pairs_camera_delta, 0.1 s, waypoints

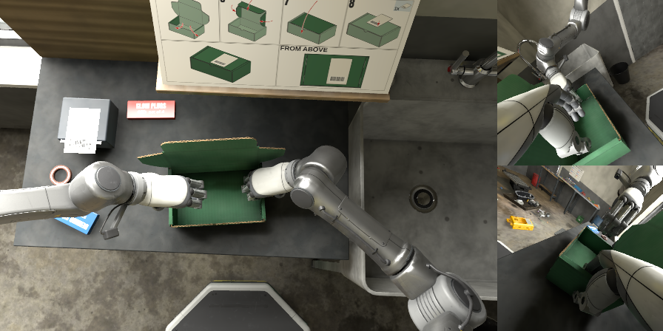R 35 70 1061, -7 21 98, -99 6 -9, 3, tips 18 43 131, 24 62 134, 7 63 133, -11 64 132. L -151 84 964, 8 19 98, -99 8 6, 41, tips 14 -22 134, 25 -79 135, 7 -79 136, -11 -80 131. Base. Camera 1079, 1 -20 -98

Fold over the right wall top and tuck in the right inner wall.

R: position x=+0 y=+3 z=+4 rotation rx=-0.1 ry=+0.8 rz=+0.1 grip=-3 thumb thumb_x=-8 thumb_y=+25 thumb_z=-11 index index_x=-2 index_y=-16 index_z=-7 middle middle_x=-1 middle_y=-10 middle_z=-5 ring ring_x=+0 ring_y=+0 ring_z=+0 | L: position x=+30 y=+8 z=-12 rotation rx=+0.0 ry=+2.5 rz=-7.7 grip=+1 thumb thumb_x=+0 thumb_y=+0 thumb_z=+0 index index_x=+0 index_y=-1 index_z=+0 middle middle_x=+0 middle_y=+0 middle_z=+0 ring ring_x=+0 ring_y=+1 ring_z=+0 | base forward=+0 left=+0 turn_left=+0.0
